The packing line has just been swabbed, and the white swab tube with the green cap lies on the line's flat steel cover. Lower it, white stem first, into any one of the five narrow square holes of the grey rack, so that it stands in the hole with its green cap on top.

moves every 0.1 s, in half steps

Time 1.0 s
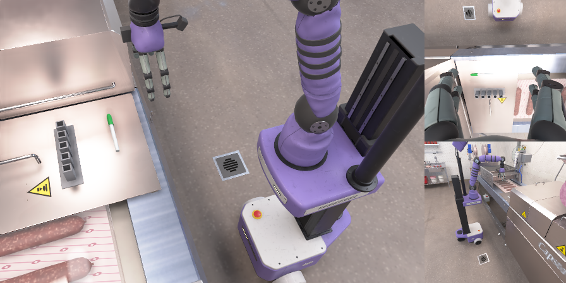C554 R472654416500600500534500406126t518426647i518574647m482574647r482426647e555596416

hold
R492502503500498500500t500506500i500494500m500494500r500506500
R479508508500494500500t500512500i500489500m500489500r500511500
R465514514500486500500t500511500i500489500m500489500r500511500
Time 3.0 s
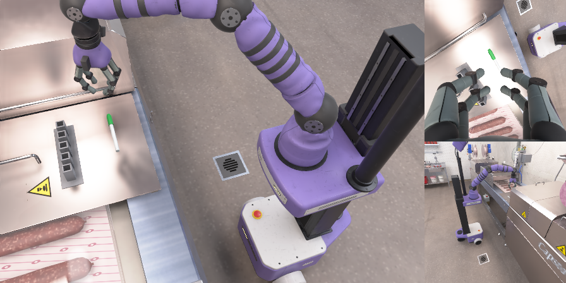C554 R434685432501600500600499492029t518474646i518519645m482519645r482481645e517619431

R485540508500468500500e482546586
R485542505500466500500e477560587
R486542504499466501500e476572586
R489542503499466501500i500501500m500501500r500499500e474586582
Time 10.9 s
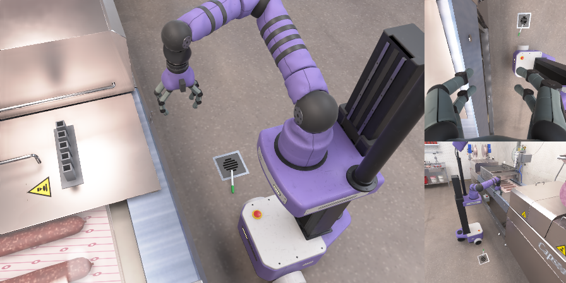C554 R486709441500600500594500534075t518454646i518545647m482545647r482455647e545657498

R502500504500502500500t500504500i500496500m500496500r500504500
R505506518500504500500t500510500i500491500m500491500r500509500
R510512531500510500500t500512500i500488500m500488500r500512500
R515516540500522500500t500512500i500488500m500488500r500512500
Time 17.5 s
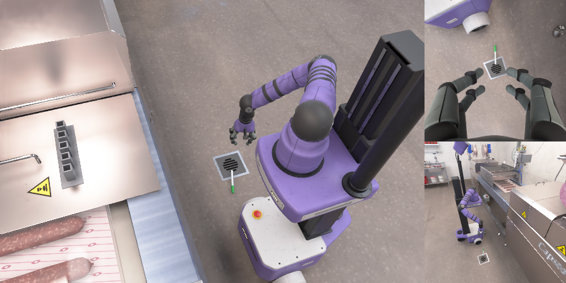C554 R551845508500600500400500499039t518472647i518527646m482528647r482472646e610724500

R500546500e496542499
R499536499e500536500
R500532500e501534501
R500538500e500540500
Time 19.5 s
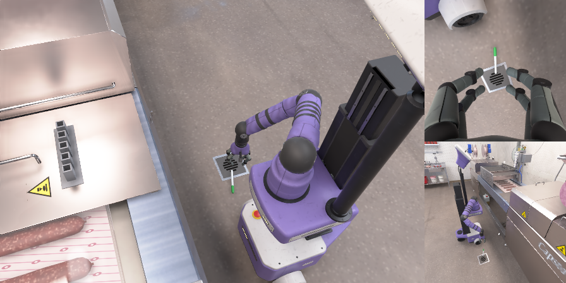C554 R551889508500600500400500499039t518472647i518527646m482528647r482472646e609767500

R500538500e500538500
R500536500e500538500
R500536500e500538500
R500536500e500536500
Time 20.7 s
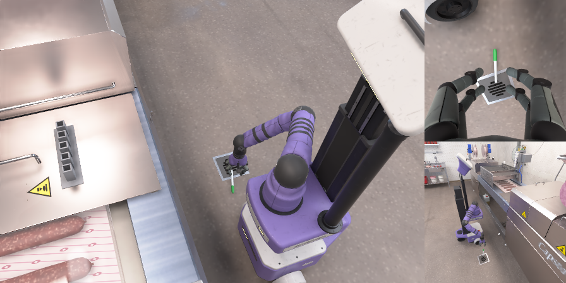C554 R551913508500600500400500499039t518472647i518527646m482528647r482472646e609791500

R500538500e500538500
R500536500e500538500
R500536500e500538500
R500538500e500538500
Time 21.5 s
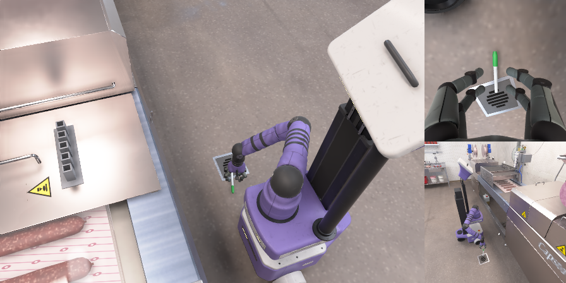C554 R551930508500600500400500499039t518472647i518527646m482528647r482472646e609808500

R500520500e504526501
R500514500e499516501
R500510500e497510500
hold
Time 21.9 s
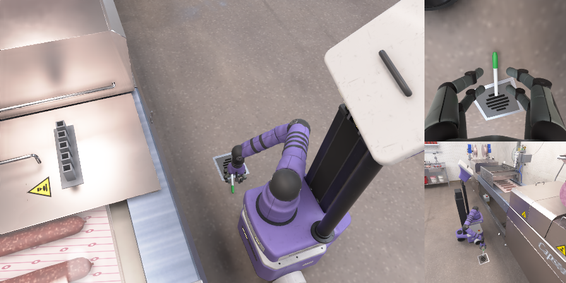C554 R551933508500600500400500499039t518472647i518527646m482528647r482472646e610812500

hold
R501514501t500502500i500499500m500499500r500501500
R499532501t500505500i500495500m500495500r500505500e478512504
R499554501e459520506
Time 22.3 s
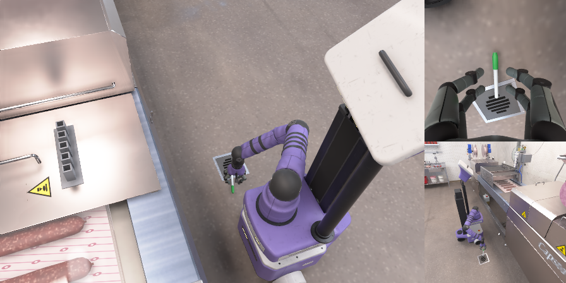C554 R551937508500600500400500499036t518474647i518526646m482527647r482473646e608813501

R500568500500498500500t500501500i500499500m500499500r500501500e455530502
R500562500t500508497i500490497m500489497r500510497e456528501
R500544500t500501500i500499500m500499500r500501500e469522499
R500530500e477518498
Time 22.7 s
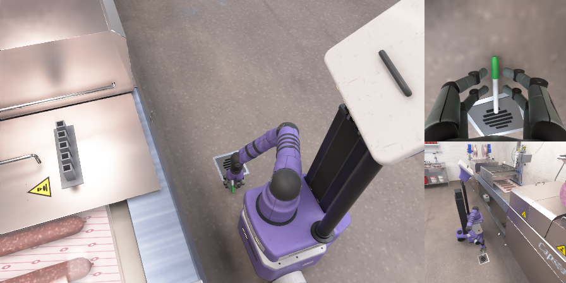C554 R551950509500600500400500498023t518480645i518519645m482519645r482480645e599819501

R500520500e480508501
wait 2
R500500500
hold
Rt500503500i500498500m500497500r500502500
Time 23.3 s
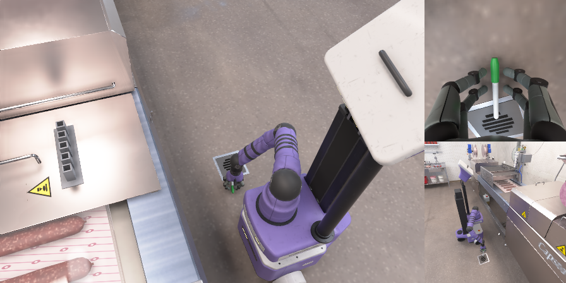C554 R551952509500600500400500498028t518478647i518522646m482523646r482477646e596820501

Rt500505500i500496500m500495500r500504500
Rt500505500
Rt500505500i500496500m500495500r500504500
Rt500505500i500496500m500495500r500504500
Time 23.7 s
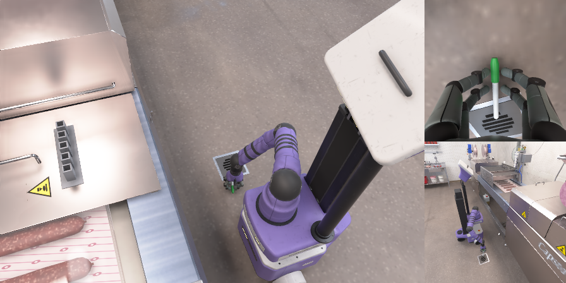C554 R551952509500600500400500498018t518484647i518518646m482517647r482482646e596820501

Rt500505500i500496500m500495500r500504500
Rt500505500i500496500m500495500r500504500
Rt500505500i500495500m500495500r500504500
Rt500500499i500501500m500495500r500505500
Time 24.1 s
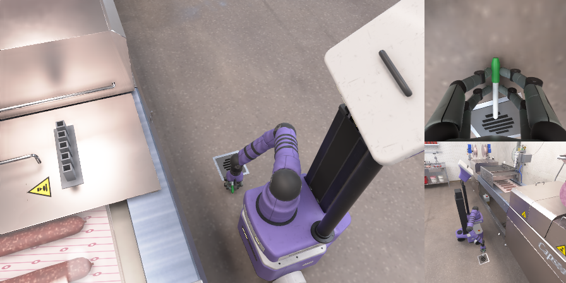C554 R551952509500600500400500498012t518488648i518515647m482513647r482486646e596820501

Rt500500499i500501500m500500499
Rm500501499r500505500
Rt500506498i500493498m500494497r500504498
Rt500510496i500486495m500486495r500510495
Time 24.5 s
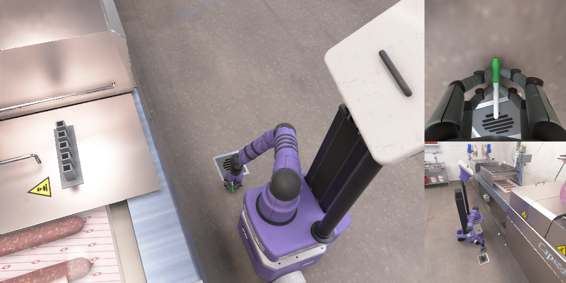C554 R551952509500600500400500498011t518488646i518515647m482513646r482489646e596820501

Rt500514495i500480492m500479492r500516492
Rr500517492
Rt500513494m500483492
Rt500513494
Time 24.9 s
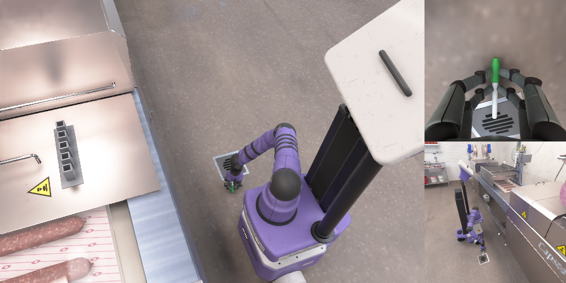C554 R551952509500600500400500498009t519489646i518514646m482510646r482489646e596820501

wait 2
R500500500
R500494500
R500488500e500488500
R500480500e499482499
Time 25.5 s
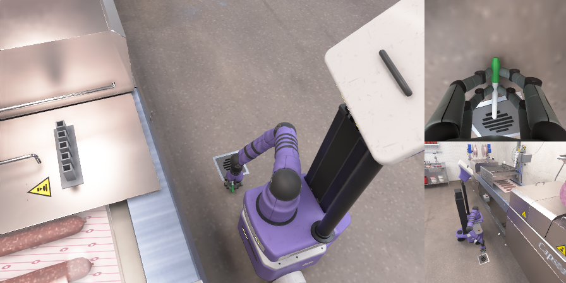C554 R551951509500600500400500498009t519489646i518514646m482510646r482489646e596819501

R500476500e499476499
R500470500e499470499
R500462500e500464500
R500458500e501458501
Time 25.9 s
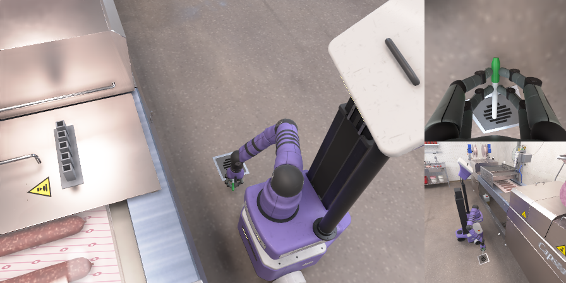C554 R551944509500600500400500498009t519489646i518514646m482510646r482489646e596812501

R500452500e502454504
R500454500e501456501
R500456500e500458500
R500456500e500456500
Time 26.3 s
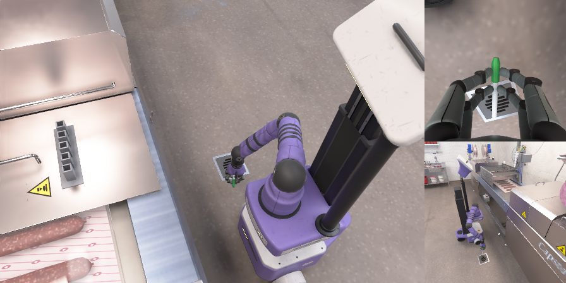C554 R551934509500600500400500498009t519489646i518514646m482510646r482489646e597802501

R500460500e500460500
R500462500e500462500
R500464500e499464499
R501458501e500458500
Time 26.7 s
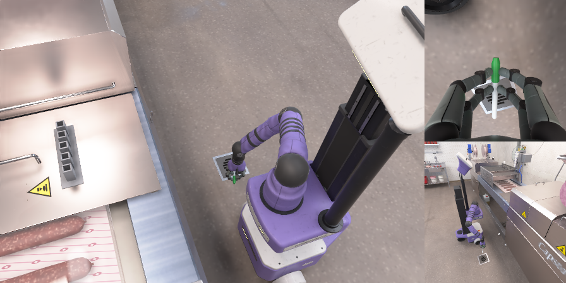C554 R551925509500600500400500498009t519489646i518514646m482510646r482489646e597793501

R500458500e500458500
R500458500e500460500
R500458500e500458500
R500458500e500458500
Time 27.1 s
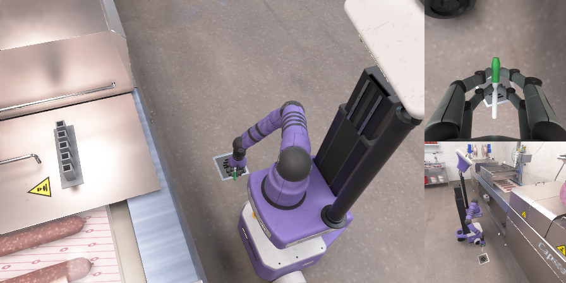C554 R551915509500600500400500498009t519489646i518514646m482510646r482489646e597783501

R500458500e499458501
R500460500e500460500
R500460500e500462500
R500462500e500462500
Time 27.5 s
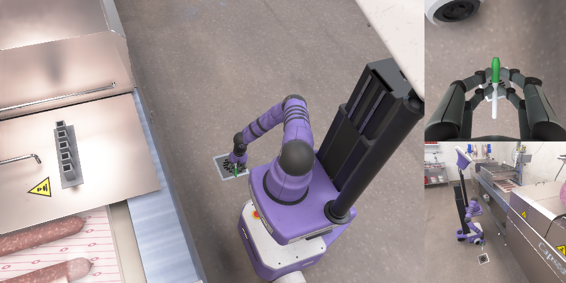C554 R551906509500600500400500498009t519489646i518514646m482510646r482489646e597774502

R500462500e500462500
R500462500e500462500
R500460500e500462500
R500460500e500462500
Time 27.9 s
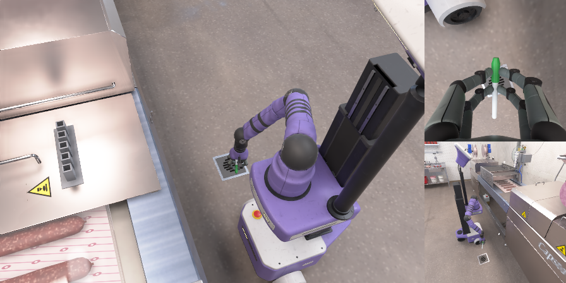C554 R551898509500600500400500498009t519489646i518514646m482510646r482489646e597766502

R500462500e499462499
R500460500e499460499
R500456500e500456500
R500456500e500456500
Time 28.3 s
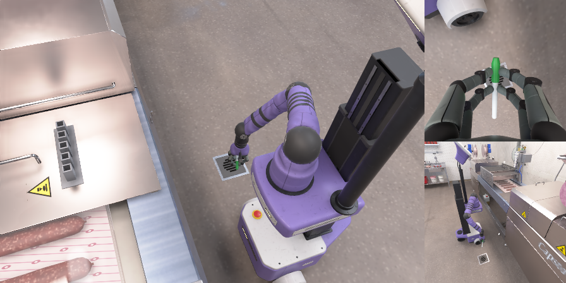C554 R551888509500600500400500498009t519489646i518514646m482510646r482489646e597756501

R500456500e500458500
R500458500e500458500
R500458500e500458500
R500458500e500460500
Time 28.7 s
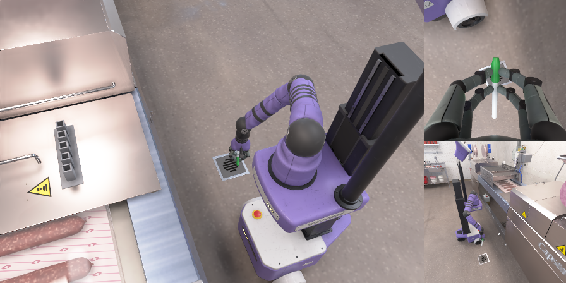C554 R551879509500600500400500498009t519489646i518514646m482510646r482489646e597747501

R500460500e500460500
R500462500e499462499
R500458500e500458500
R500458500t500514494m500483492r500516493e500458500
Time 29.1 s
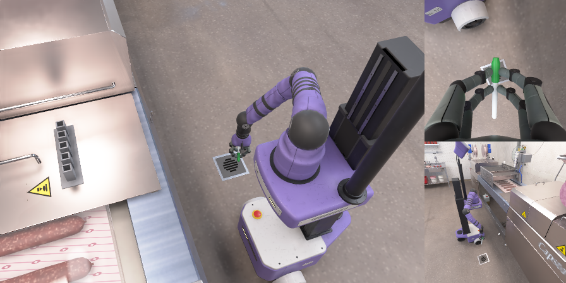C554 R551870509500600500400500498009t519489646i518514646m482510646r482489646e597738501

R500458500e500458500
R500458500e500458500
R500458500e500460500
R500462500e500462500
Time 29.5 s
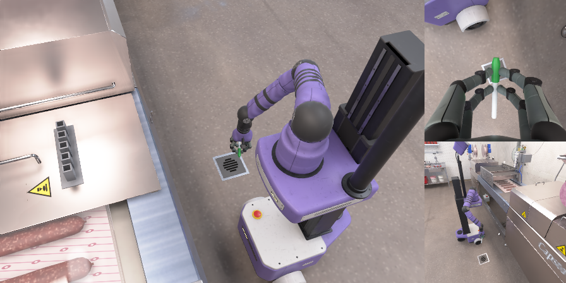C554 R551860509500600500400500498009t519489646i518514646m482510646r482489646e597728501

R500466500e499464499
R500470500e497468497
R500476500e497476497
R501484499e499484499
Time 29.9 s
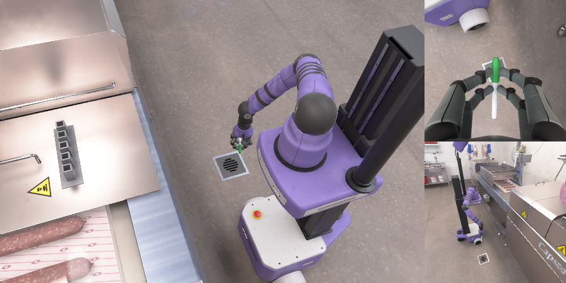C554 R551854509500600500400500498009t519489646i518514646m482510646r482489646e596722501

R500488500
hold
R500498500
hold
hold
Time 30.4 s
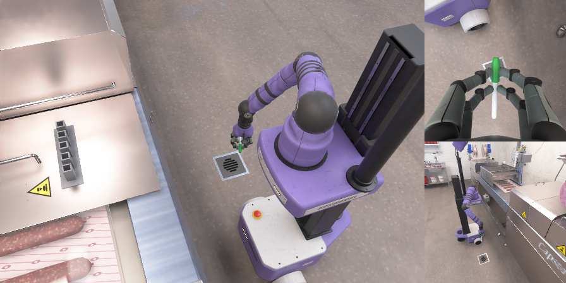C554 R551853509500600500400500498009t519489646i518514646m482510646r482489646e596720501

R500496500
R497484503
R495466506500502500500
R492438509500506500500e512454514
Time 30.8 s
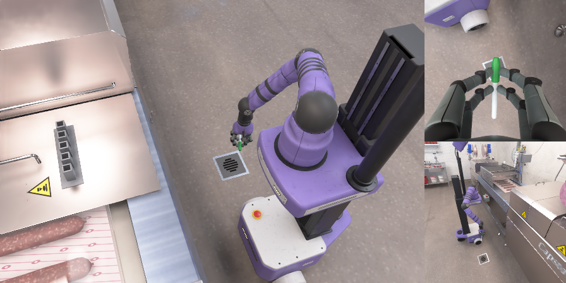C554 R550847509500600500400500499009t519489646i518514646m482510646r482489646e597717502

R488414513500512500500e518438516
R484400512500518500500e518428516
R481396509500520500500e518426513
R479394508500522500500e515424511
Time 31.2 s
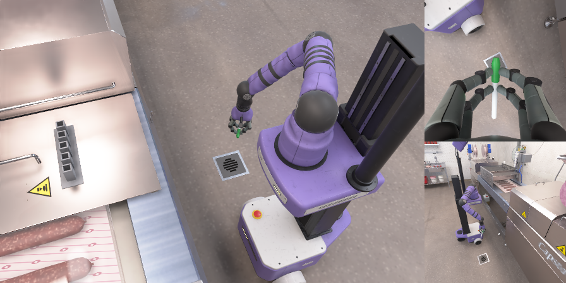C554 R546825512500600501401500513008t519489646i518514646m482510646r482489646e601702506

R478396504499522499500e509426508
R475396501499522499500e506426505
R473396500500522500500e506430503
R473398494499522501500
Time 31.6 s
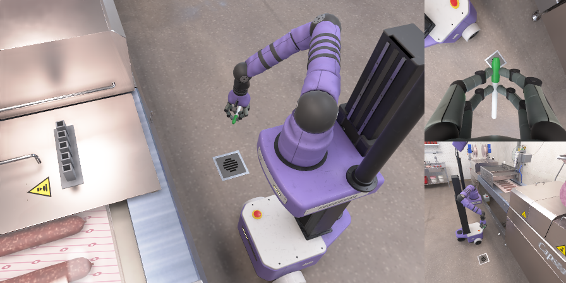C554 R541801512500600501404500530008t519489646i518514646m482510646r482489646e603685507

R471398493497522500500e497430497
R468400490499522499500t499514493r501515494e493434496
R467398486500522500500e493436493
R464400483500522500500e490434491
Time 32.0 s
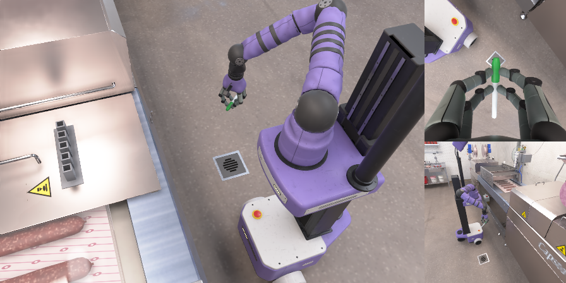C554 R534779509500600501411500546008t518490646i518514646m482510646r482489646e602670506

R464402481497522500500e487436488
R462402479494520503500e494442486
R462404476492520506500e502450486
R462406474485522511500e513462485
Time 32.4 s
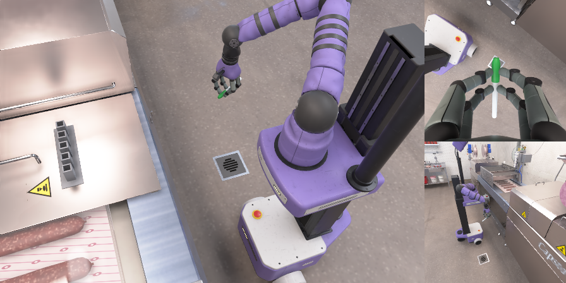C554 R525757504496600496420499560008t518490646i518514647m482510646r482489646e600656503

R459408471478520515500e522474485
R459410471478520518500e526484486
R457410467480520519500e525486487
R456412463478522521500e524488489
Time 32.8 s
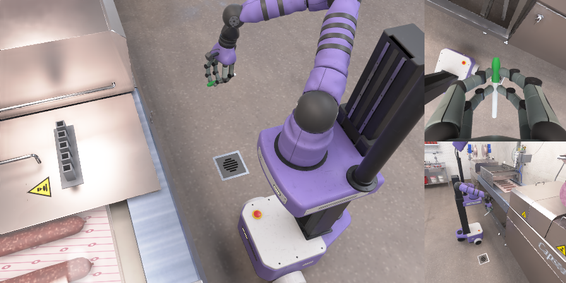C554 R515736496481597482430499572008t518490646i518514647m482510646r482489646e605651499

R453416460480522522500e522492490
R453420457481520524500
R452422454481520524500
R449424449483520525500
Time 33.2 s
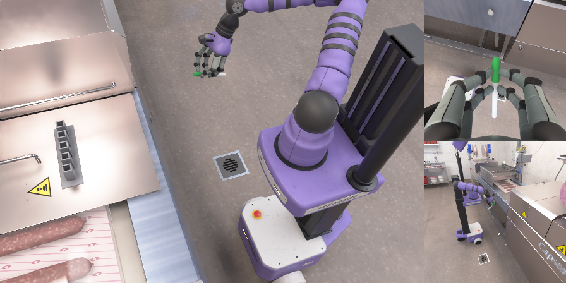C554 R504718486461588474443499582008t518490646i518514647m482510646r482489646e609648497

R448428447486520525500e511490491
R448432445486520525500e507486490
R445434442487520526500e501478487
R442436439489522527500
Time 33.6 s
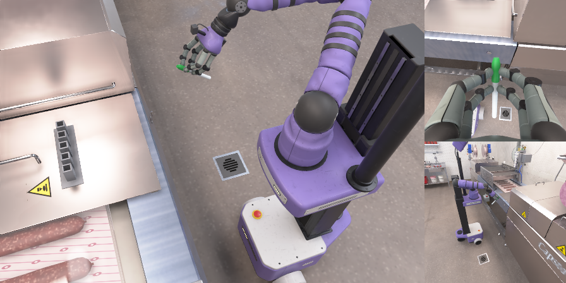C554 R491702473441576474458498590008t518490646i518514647m482510646r482489646e610643494

R442440436489522527500
R440446435490520529500
R439450434493520529500
R443458438493518526500
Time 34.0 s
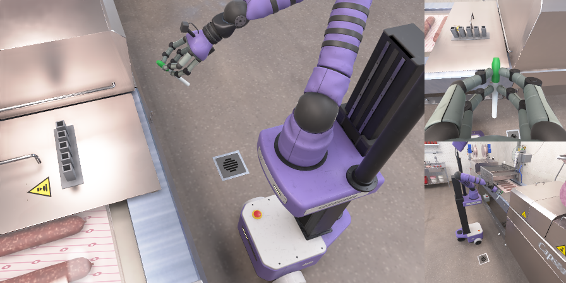C554 R477690459423561481473497596008t518490646i518514647m482510646r482489646e604626484

R448466442495516523500
R449470443495516523500
R442470436497518524500e400402361
R436470434497520527500e394428367
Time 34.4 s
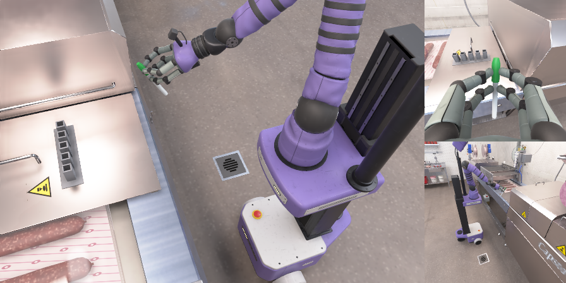C554 R464683446412546490487497599008t518490646i518514646m482510646r482489646e585602457

R438474441498518526500t500509496i500488495m500489495r500509496e409460398
R445478445500516524500t500506497i500492497m500493497r500505498e425486443
R445480448501516523500e430504485
R444486446501516523500e424518518
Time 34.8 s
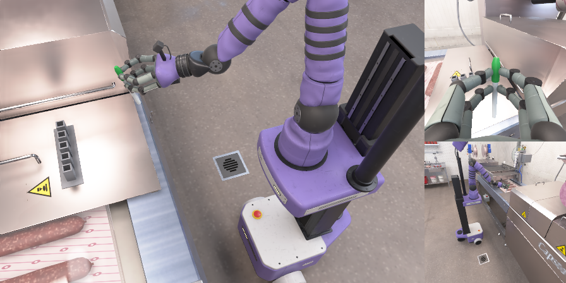C554 R450678433404529501500495600009t518489646i518514647m482510646r482489646e567597444

R444490446501518523500r500506497e411532536
R435494441503520524500e385554550
R425500434504520525500e357572535
R416508432505520524500e346580501
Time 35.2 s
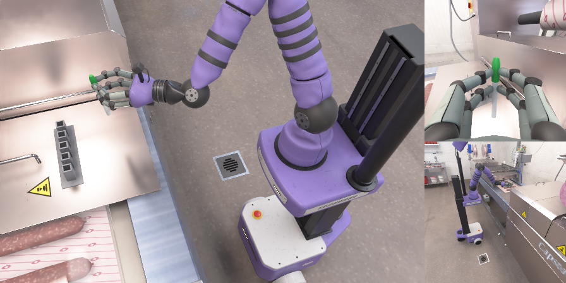C554 R435677421402511516516494599008t518490646i518514647m482510646r482489646e542608452

R416512429505520524500e353584472
R417520433504514517500e376582461
R418528442502508510500
R428530457
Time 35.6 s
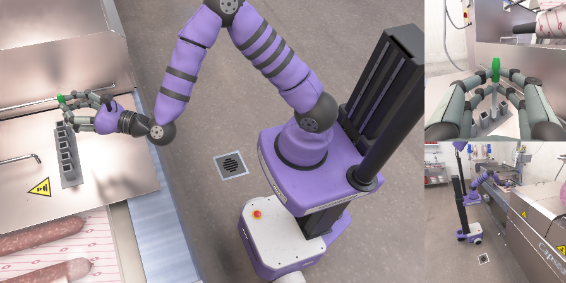C554 R416682407404500526526494596008t518490646i518514647m482510646r482489646e514626444

R445532469
R465526482
R480522490
R490512496
